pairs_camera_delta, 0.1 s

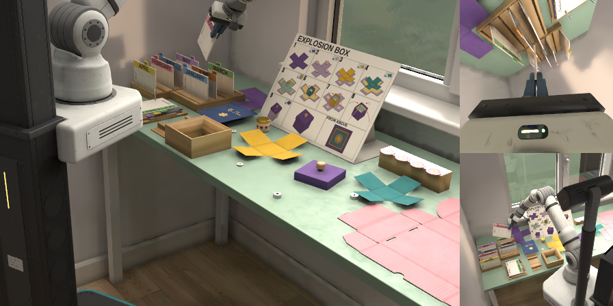R -48 -387 2131, -44 47 77, -90 -18 -40, 3. Base. Camera 713, 3 -92 -40

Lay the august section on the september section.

position x=-27 y=+6 z=-16 rotation rx=+1.3 ry=+3.5 rz=+9.5 grip=-3 | base forward=+0 left=+0 turn_left=+0.0
